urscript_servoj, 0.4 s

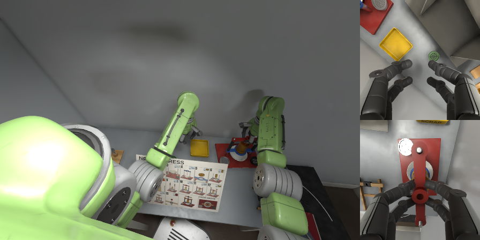R joints -10 32 35 35 135 127 115, 639 -102 210, 0 0 -100, 88 48 0, 13, tips 18 -14 146, 18 15 146, -18 15 146, -18 -15 146. L joints -1 -29 93 49 59 -146 38, 464 194 250, 0 0 -100, -93 37 0, 29, tips 18 22 146, 18 -22 147, -18 -22 146, -18 22 147. Torso joints 824. Base. Head 28 50. Camera 103 37 866, 56 30 -77, 47 -88 0
servoj([-0.1681, 0.5605, 0.6049, 0.6156, 2.3514, 2.2248, 2.0138]) # right
rq_move(228) # right
set_thumb([0.018, -0.014, 0.146]) # right
set_index([0.018, 0.015, 0.146]) # right
set_middle([-0.018, 0.015, 0.146]) # right
set_ring([-0.018, -0.015, 0.146]) # right
servoj([-0.0091, -0.5116, 1.6148, 0.8574, 1.0313, -2.5568, 0.6651]) # left
rq_move(197) # left
set_thumb([0.018, 0.022, 0.146]) # left
set_index([0.018, -0.022, 0.147]) # left
set_middle([-0.018, -0.022, 0.146]) # left
set_ring([-0.018, 0.022, 0.147]) # left
set_torso([0.824])
set_base([0.000, 0.000, 0.0000])
set_head([0.4876, 0.8755])

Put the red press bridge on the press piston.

servoj([-0.1687, 0.5569, 0.5986, 0.6207, 2.3567, 2.2167, 2.0198]) # right
rq_move(255) # right
set_thumb([0.018, 0.011, 0.133]) # right
set_index([0.018, -0.020, 0.125]) # right
set_middle([-0.018, -0.020, 0.125]) # right
set_ring([-0.018, 0.020, 0.125]) # right
set_thumb([0.018, 0.022, 0.147]) # left
set_ring([-0.018, 0.021, 0.146]) # left
set_base([0.000, 0.000, 0.0001])
set_head([0.4855, 0.8746])
